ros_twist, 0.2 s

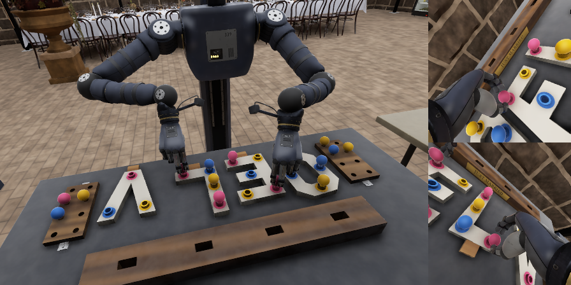R 488 -230 71, 0 0 -100, 100 -1 0, 34, tips 16 22 125, 24 71 126, 6 71 125, -10 43 56, -22 42 51. L 618 42 71, 1 0 -100, -90 44 -1, 33, tips 15 -22 125, 24 -70 126, 5 -70 125, -10 -43 56, -22 -42 51. Base. Camera 1083 -210 553, -81 13 -57, 19 98 -6

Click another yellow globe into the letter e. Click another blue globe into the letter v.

right_twist: {linear: {x: 0.031, y: -0.125, z: 0.108}, angular: {x: 0.00, y: 0.00, z: -0.21}}
right_gripper: {position: 0.040}
right_thumb: {thumb_x: 0.000, thumb_y: 0.000, thumb_z: 0.000}
right_index: {index_x: 0.000, index_y: 0.005, index_z: 0.000}
right_middle: {middle_x: 0.000, middle_y: 0.005, middle_z: 0.000}
right_ring: {ring_x: 0.000, ring_y: -0.004, ring_z: 0.017}
right_little: {little_x: 0.000, little_y: -0.006, little_z: 0.014}
left_twist: {linear: {x: -0.035, y: 0.100, z: 0.105}, angular: {x: 0.00, y: 0.00, z: 0.19}}
left_gripper: {position: 0.040}
left_thumb: {thumb_x: 0.000, thumb_y: 0.000, thumb_z: 0.000}
left_index: {index_x: 0.000, index_y: -0.008, index_z: 0.000}
left_middle: {middle_x: 0.003, middle_y: -0.005, middle_z: 0.000}
left_ring: {ring_x: 0.000, ring_y: 0.007, ring_z: 0.020}
left_little: {little_x: 0.002, little_y: 0.008, little_z: 0.010}
cmd_vel: {linear: {x: 0.000, y: 0.000}, angular: {z: 0.00}}
